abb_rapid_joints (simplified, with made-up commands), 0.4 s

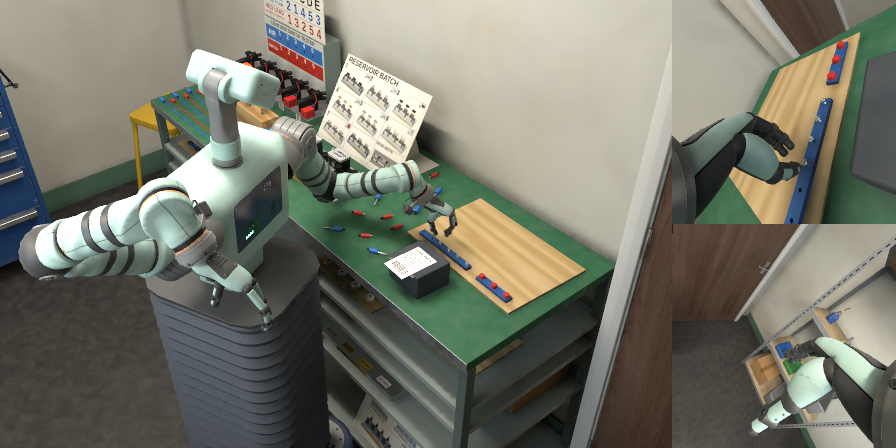R joints 44 126 -10 98 150 -94 42, 355 -433 504, 0 0 -100, 100 0 0, 81, tips 13 -10 103, 18 89 104, 3 90 105. L joints -5 33 14 127 53 -107 66, 367 422 63, 0 0 -100, -89 -46 0, 17, tips 12 -25 104, 20 -54 105, 6 -54 106. Torso joints 310. Base. Camera 901 -1059 1284, -40 69 -60, 88 48 -4
T_ROB_R: MoveAbsJ [44.0,126.1,-10.5,98.0,149.7,-94.5,41.6], v10, fine, tool0;
T_ROB_R: g_MoveTo 80.6;
T_ROB_R: Set_thumb [12.6,-10.4,103.3];
T_ROB_R: Set_index [17.8,89.0,104.3];
T_ROB_R: Set_middle [3.4,89.6,105.3];
T_ROB_L: MoveAbsJ [-5.0,33.3,14.1,126.6,52.8,-107.0,65.7], v10, fine, tool0;
T_ROB_L: g_MoveTo 16.7;
T_ROB_L: Set_thumb [12.3,-24.9,104.4];
T_ROB_L: Set_index [19.8,-54.1,105.2];
T_ROB_L: Set_middle [5.6,-54.3,105.5];
Set_torso [310.3];
Set_base [0.0,0.0,0.0];

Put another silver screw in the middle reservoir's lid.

T_ROB_R: MoveAbsJ [44.1,126.2,-10.5,98.1,149.7,-94.5,41.6], v10, fine, tool0;
T_ROB_L: MoveAbsJ [-6.4,32.8,13.5,125.4,50.7,-102.5,63.4], v20, fine, tool0;
T_ROB_L: g_MoveTo 16.6;
T_ROB_L: Set_thumb [12.3,-25.0,104.4];
T_ROB_L: Set_index [19.8,-54.5,105.3];
T_ROB_L: Set_middle [5.5,-54.4,105.5];
Set_base [0.1,0.0,0.0];
